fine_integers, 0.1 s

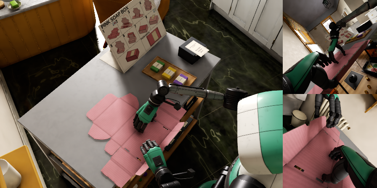R 556 -57 757, 10 0 -100, 4 100 1, 60, tips 15 7 124, 20 84 125, 4 82 125, -12 84 122, -27 86 109. L 442 53 805, 50 -32 -80, -69 42 -59, 57, tips 16 -7 124, 21 -80 125, 4 -80 125, -12 -80 122, -28 -82 109. Base. Camera 173 475 1904, 36 -47 -81, -80 -60 -1
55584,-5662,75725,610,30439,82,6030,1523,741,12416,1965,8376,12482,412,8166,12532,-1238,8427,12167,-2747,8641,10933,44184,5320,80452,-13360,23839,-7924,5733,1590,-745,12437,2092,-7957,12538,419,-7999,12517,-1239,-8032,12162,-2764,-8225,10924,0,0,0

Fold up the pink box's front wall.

55484,-5901,73702,500,30577,216,4548,1523,1241,12416,2065,8147,12496,410,8195,12530,-1241,8410,12166,-2713,8709,10942,47343,5257,80780,-14857,24257,-5807,4021,1390,-1945,12437,2089,-7974,12540,420,-8012,12520,-1242,-8018,12160,-2763,-8229,10923,-1,-22,-1
